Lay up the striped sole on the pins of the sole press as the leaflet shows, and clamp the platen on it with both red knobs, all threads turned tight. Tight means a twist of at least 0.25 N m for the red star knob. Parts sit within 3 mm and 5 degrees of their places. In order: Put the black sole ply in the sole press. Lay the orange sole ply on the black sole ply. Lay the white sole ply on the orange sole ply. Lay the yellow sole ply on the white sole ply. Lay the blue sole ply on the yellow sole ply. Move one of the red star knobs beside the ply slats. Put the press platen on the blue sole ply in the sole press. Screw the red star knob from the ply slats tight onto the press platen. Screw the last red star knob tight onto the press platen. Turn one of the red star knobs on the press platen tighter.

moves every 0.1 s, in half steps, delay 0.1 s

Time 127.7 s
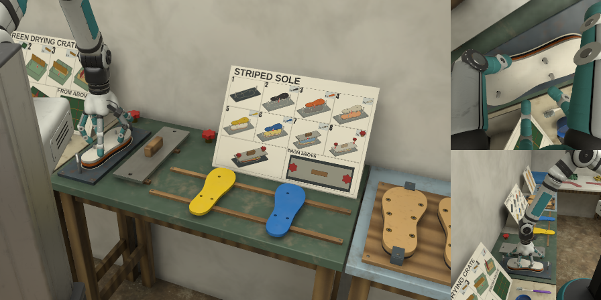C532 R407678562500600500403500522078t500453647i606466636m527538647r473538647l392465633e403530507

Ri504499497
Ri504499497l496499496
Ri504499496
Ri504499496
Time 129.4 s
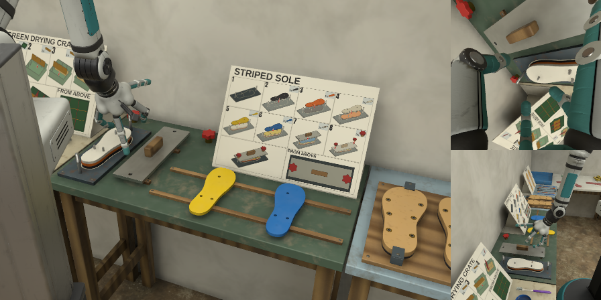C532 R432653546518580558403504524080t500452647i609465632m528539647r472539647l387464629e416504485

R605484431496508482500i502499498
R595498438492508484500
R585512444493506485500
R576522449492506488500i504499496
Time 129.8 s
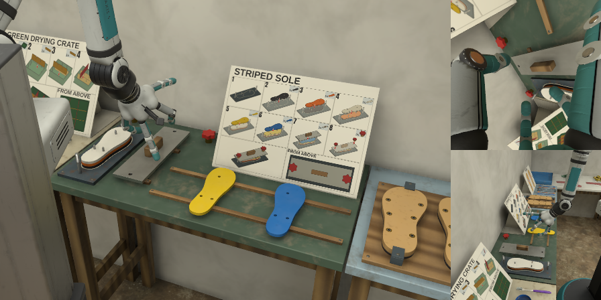C532 R454650532530578555406516529080t500452647i609465633m528539647r472539647l387464629e426503479

R571532453489506493500
R566540459482506498500
R562546460474504505500i502499498
R556550464468504513500
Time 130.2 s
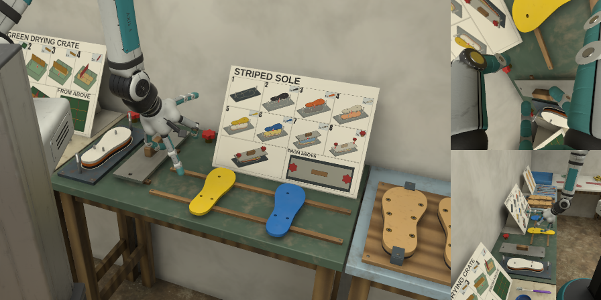C532 R469658522534582546407522530080t500452647i610465632m528539647r472539647l387464629e437508478

R552554468467504520500
R551556470462502525500i504499496
R551554470462502530500
R548548473462502532500
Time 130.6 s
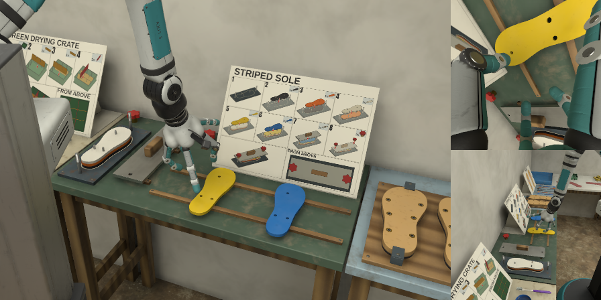C532 R480671515521595522405515526080t500452647i610464632m528539647r472539647l387464629e447516478

R540540476468500530500i502499498
R529528480478500522500
R515516489486500515500
R506506494i504499496
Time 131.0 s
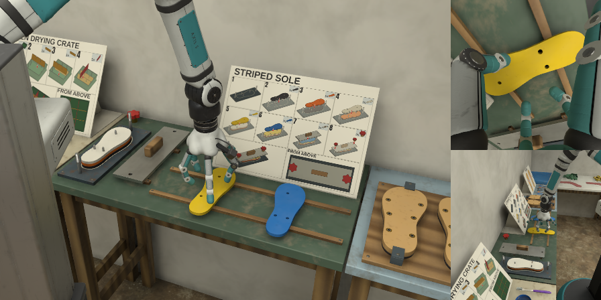C532 R488680510500600501403500525080t500452647i609464632m528539647r472539647l387464629e454525479

hold
hold
hold
hold
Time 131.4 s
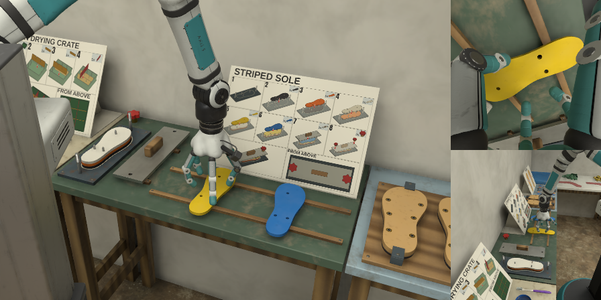C532 R488680510500600500403500525080t500452647i610464632m528539647r472539647l387464629e454526480

R497498499
R496498499
hold
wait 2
R500510500500498500500
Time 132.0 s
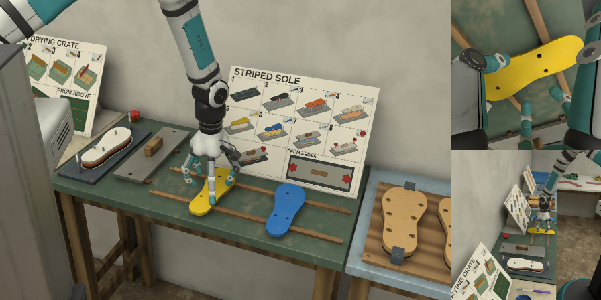C532 R488680510500600500403500525080t500452647i610464632m528539647r472539647l387464629e454526480

R503522503500496500500
R503530503
R503528501
R499526498
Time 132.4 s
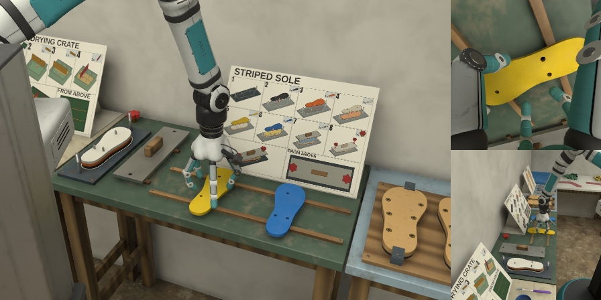C532 R488686511500600500403500523080t500452647i610464632m528539647r472539647l387464629e456531482

R499520498
R497510499
hold
hold
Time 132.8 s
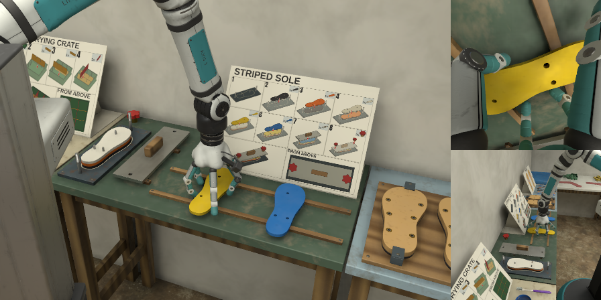C532 R488689511500600500403500523080t500452647i610464632m528539647r472539647l387464629e457533482

hold
Rt500504500i503499497m498497500r502497500
Rt500507500m497496500r503495500
Rt500505500m497496500
Rt500505500m497495500r503495500
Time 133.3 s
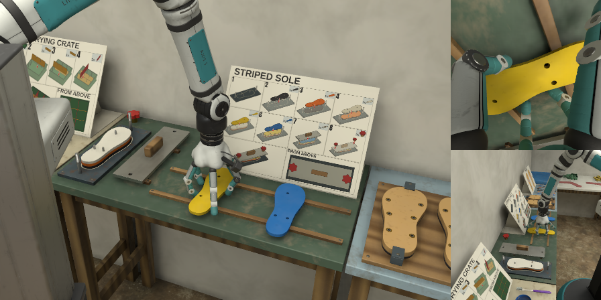C532 R488689511500600500403500523072t500457647i610464632m526536647r474536647l387464629e457533482

Rt500499500m500499500r503495500
Rt500503499i502499498m499498499r502498499l501500501
Ri500500499r501499499l504501504
Rt500505499i499500500m498498499l505501504
Rr500498499l505502504
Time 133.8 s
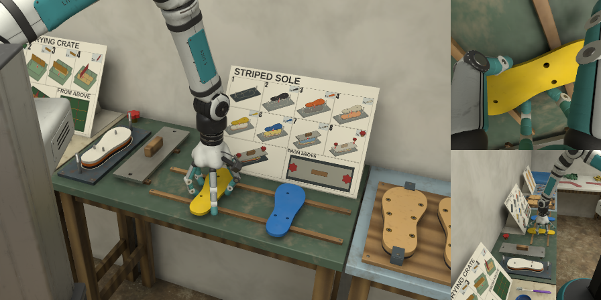C532 R488689511500600500403500523069t500457647i608465634m525535646r476535647l390464632e457533482

hold
Ri502499498m500497500l503501502
R499486498
R499464498
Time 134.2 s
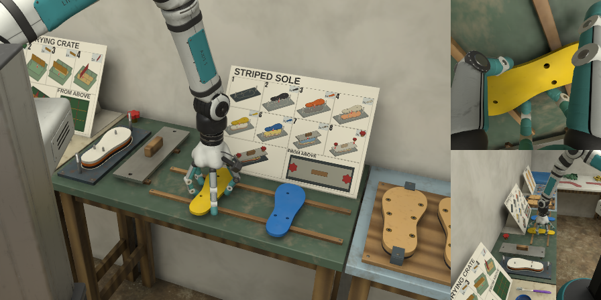C532 R488688511500600500403500523069t500458647i605466636m525535647r475534646l394466635e457533482

R492440501
R481426506
R458432520
R432454536
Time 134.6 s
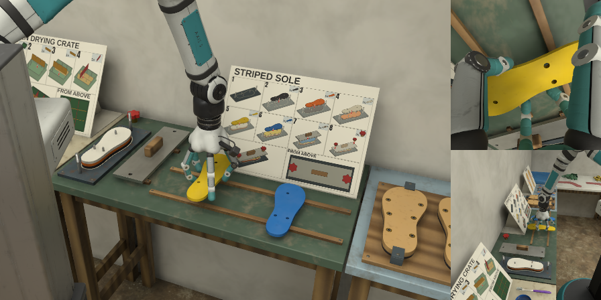C532 R484675513500600500403500523068t500458646i605466636m525534647r475534646l395466635e450521480

R414476546
R407492550500498500500
R408500552
R408502554
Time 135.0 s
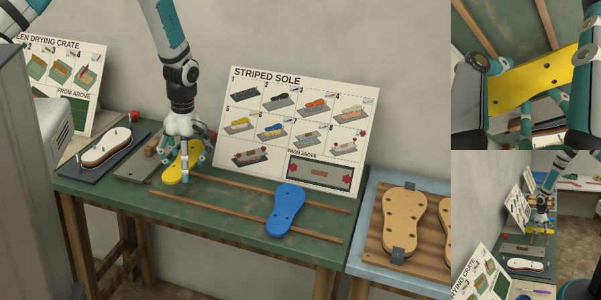C532 R465672524501600500403501523068t500458646i605466636m525534647r475534646l395466635e439518487

R409502556
R409504556
R409504556m498498499l501500501
R409504556
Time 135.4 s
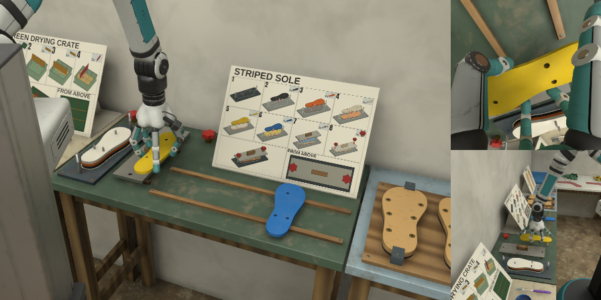C532 R445673536501600500403501523068t500459646i605466636m525534647r475534646l395466635e427519495

R409504556
R409504556
R411504555501498502500
R411504555
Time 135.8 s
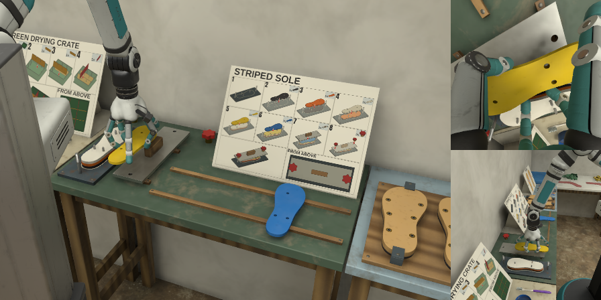C532 R426674549501600500402501522067t500459646i605466636m524534646r475534646l396466636e414522501

R417504553
R426502548
R443502536
R460500526
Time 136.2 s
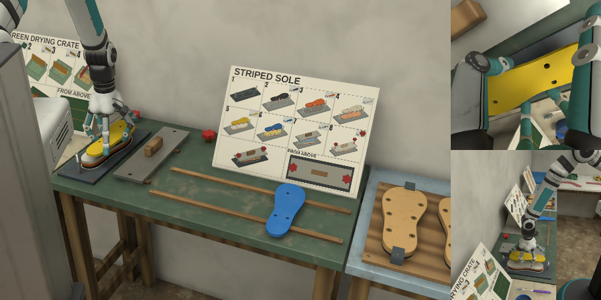C532 R410675559500600500402500522067t500459646i605466636m524534646r475534646l396466636e404526505

R477500514
hold
hold
R501496497
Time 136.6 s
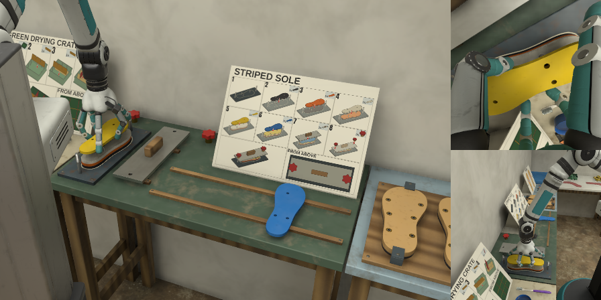C532 R407676561500600500402500522067t500459646i605466636m524534646r475534646l396466636e403527506

hold
R502502499
R504508499500502500500
R504512499500504500500
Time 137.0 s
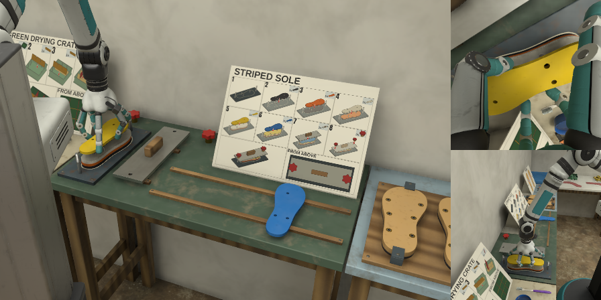C532 R407676561500600500403500522067t500459646i605466636m524534646r475534646l396466636e403528506

R504512499
R502510499
hold
hold
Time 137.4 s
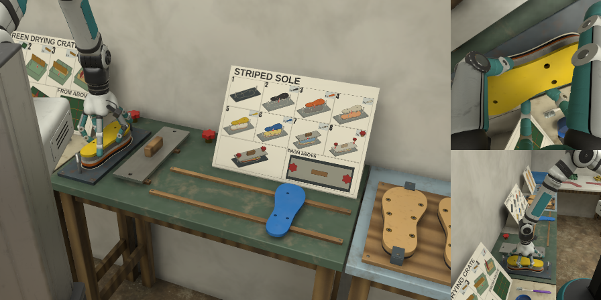C532 R407679562500600500403500523067t500459646i605466636m524534646r475534646l396466636e403530507

hold
hold
R501498497
R503498497
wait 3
Rt500501500i502500499m500499500r501499500
Rt500499500i501500500m500500501r500500501
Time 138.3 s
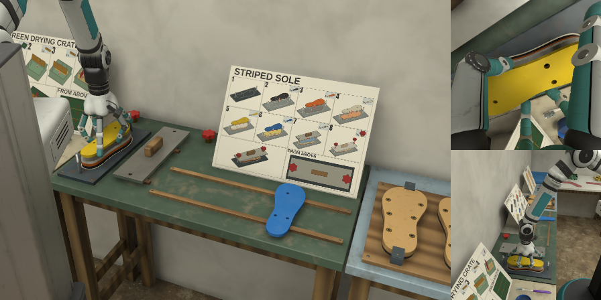C532 R407679562500600500403500523067t500459646i605466636m524534646r475534646l396466636e403530507

Rm500501500r500501500
Rt500499500m501501500r499501500
Rt500499500
Rt500499500m501501500r498501500
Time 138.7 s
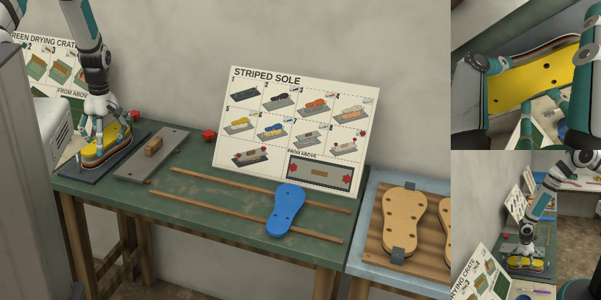C532 R407679562500600500403500523070t500457647i604466637m525535647r475535646l396466636e403530507

Rt500496500m503503500r497503500
hold
hold
Rt500498500i504498496l496499497
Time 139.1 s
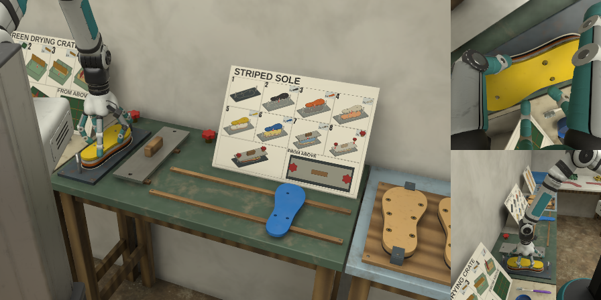C532 R407679562500600500403500523077t500453647i604466637m527538647r472538647l396466636e403530507

Ri505498496r500501500l494498495
Ri504499497l493498495
Ri504499497m500501500r500501500
Ri504499496l497499497
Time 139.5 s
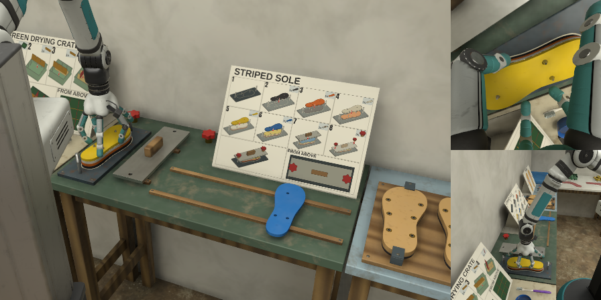C532 R407679562500600500403500523079t500452647i607465635m528538647r472538647l389464631e403530507

Ri504499496
R505480496506500500500
R511448490516500499500i507498494
R529426480532500495500
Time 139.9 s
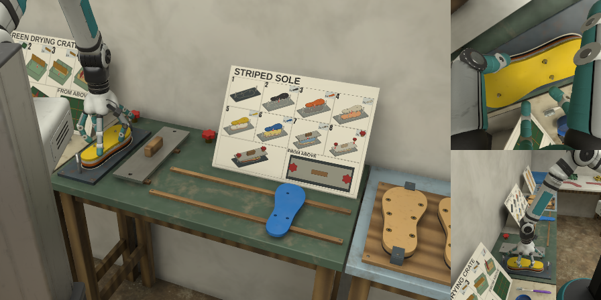C532 R409672561501600508403499523079t500452647i609465633m528539647r472539647l388464629e403524504

R554426465547500490500m501500500
R564436457556500490500i503499497
R564448457552500487500
R567456461549500481500
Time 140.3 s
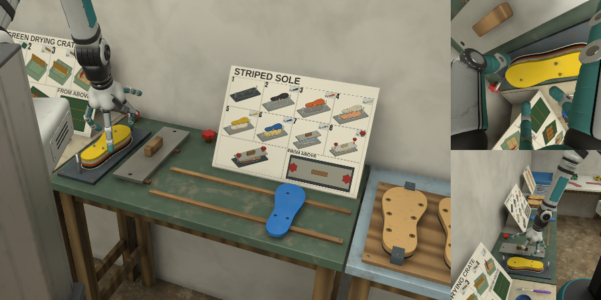C532 R420660554507591541403498522080t500452647i612464630m528539647r472539647l388463629e409508491

R578458457541502478500
R586458450531502479500
R599466443514504480500
R607476443500506481500
